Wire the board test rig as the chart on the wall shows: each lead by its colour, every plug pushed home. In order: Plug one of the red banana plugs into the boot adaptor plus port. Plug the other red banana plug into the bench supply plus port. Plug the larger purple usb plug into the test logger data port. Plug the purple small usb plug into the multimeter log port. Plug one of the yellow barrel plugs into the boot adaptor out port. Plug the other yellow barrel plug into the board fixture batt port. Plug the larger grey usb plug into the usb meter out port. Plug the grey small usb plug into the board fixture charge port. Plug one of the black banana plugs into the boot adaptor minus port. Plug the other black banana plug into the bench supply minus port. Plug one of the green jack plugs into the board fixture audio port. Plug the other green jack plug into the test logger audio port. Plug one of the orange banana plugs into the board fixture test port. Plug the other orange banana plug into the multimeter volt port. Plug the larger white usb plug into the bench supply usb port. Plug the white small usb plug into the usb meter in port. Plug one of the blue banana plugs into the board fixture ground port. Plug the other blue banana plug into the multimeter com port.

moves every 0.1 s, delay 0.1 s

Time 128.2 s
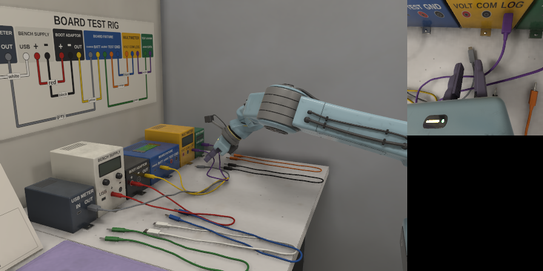C514 R501591533431571513518500598022e544534448

R490514502
R495508501
R499503500
R500501500
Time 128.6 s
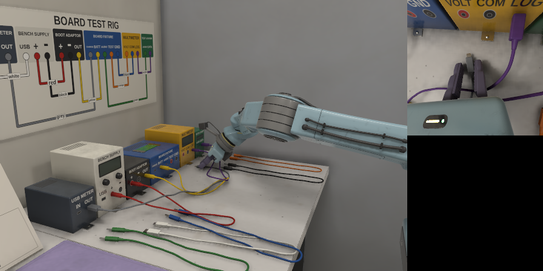C514 R498595534431571512517500599022e544538450

hold
R500500500500500500478
hold
hold
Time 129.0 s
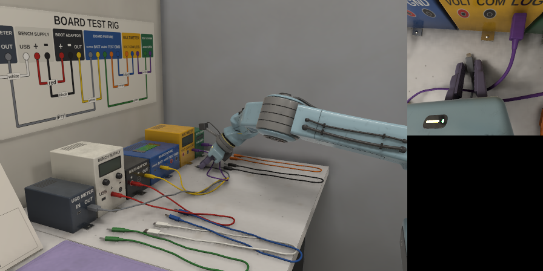C514 R498595534431571512517500599012e544538450

hold
hold
hold
hold
